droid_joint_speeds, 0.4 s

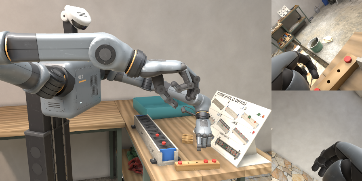R joints 51 117 -41 117 124 -24 -8, 588 -343 426, 45 22 -87, 79 37 50, 31, tips 17 23 124, 26 71 124, 6 70 124, -13 40 66. L joints 57 46 -57 80 97 -58 -44, 634 99 82, 0 -2 -100, -22 98 -2, 15, tips 17 -24 108, 26 -69 109, 6 -44 74, -13 -41 66. Torso joints 685. Base. Camera 645 -904 565, -30 93 -21, 95 31 0

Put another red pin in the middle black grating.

[0.00, 0.00, 0.00, 0.01, 0.00, 0.00, 0.00, 0.68, 0.000, 0.000, 0.000, 0.000, 0.000, 0.000, 0.000, 0.000, 0.000, 0.000, 0.000, 0.000, 0.04, -0.28, -0.11, -0.37, -0.23, 0.26, 0.30, 0.84, 0.000, 0.000, 0.000, 0.000, 0.000, 0.000, 0.000, 0.000, 0.000, 0.000, 0.000, 0.000, 0.000, 0.000, 0.000, 0.000]
